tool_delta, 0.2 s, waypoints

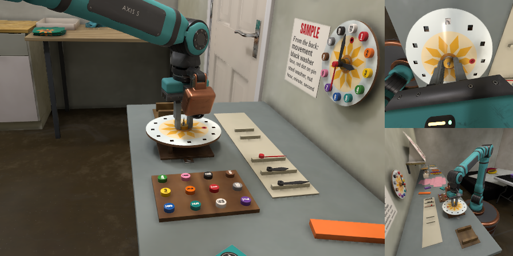R -6 349 814, 0 100 0, 92 0 38, 23. Base. Camera 414, 2 41 91, 100 -5 0

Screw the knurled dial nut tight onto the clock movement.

R500500500500500502510 B500500500
